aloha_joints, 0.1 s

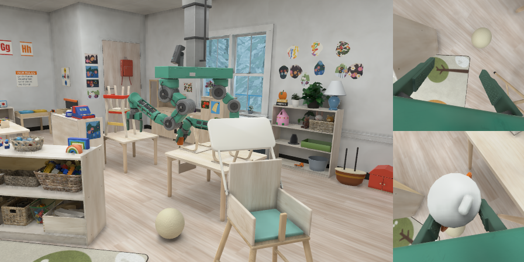R joints -45 -50 33 115 125 89 26, 319 -80 785, 60 -6 -80, -10 -99 0, 61. L joints 23 -61 90 90 115 156 -147, 310 356 937, 7 -2 -100, -84 -54 -5, 104. Torso joints 248. Base. Camera -1690 1291 1370, 78 -60 -20, -61 -79 2
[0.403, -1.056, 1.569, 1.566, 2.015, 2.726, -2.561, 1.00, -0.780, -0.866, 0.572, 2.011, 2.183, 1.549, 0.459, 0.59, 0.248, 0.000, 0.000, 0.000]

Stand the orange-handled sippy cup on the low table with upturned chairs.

[0.408, -1.056, 1.572, 1.563, 2.015, 2.726, -2.566, 1.00, -0.787, -0.862, 0.573, 2.007, 2.178, 1.554, 0.463, 0.49, 0.248, 0.004, -0.023, 0.000]
